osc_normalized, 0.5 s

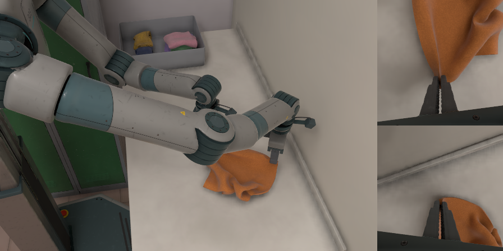R 747 -220 51, 6 2 -100, -58 -81 -5, 5. L 555 -83 51, 4 3 -100, -62 -79 -5, 6. Base. Camera 258 -855 1029, 20 65 -73, 95 -30 -1

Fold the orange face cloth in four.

[-0.180, -0.099, 0.404, 0.205, -0.167, -0.223, 0.89, 0.059, 0.139, 0.399, 0.162, -0.181, -0.393, 0.89, 0.000, 0.000, 0.000]
